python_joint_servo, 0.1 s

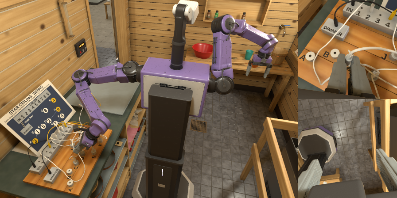R joints 156 -15 -54 116 52 -77 -43, 348 -472 361, 0 0 -100, 0 -100 0, 94. L joints 120 103 -101 123 -73 117 -162, -321 433 165, -30 62 -72, 94 33 -11, 11. Torso joints 837. Base. Camera -877 -84 1023, 76 19 -62, 24 -97 1
right.servo_j([2.727, -0.260, -0.950, 2.021, 0.915, -1.339, -0.755])
right.gripper.move(0.094)
left.servo_j([2.094, 1.795, -1.763, 2.146, -1.280, 2.044, -2.825])
left.gripper.move(0.011)
torso.move(0.837)
base.move(0.000, 0.000, 0.000)

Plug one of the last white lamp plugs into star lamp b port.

right.servo_j([2.725, -0.261, -0.949, 2.020, 0.916, -1.337, -0.754])
left.servo_j([2.122, 1.986, -1.694, 1.997, -1.195, 2.100, -2.791])
left.gripper.move(0.001)
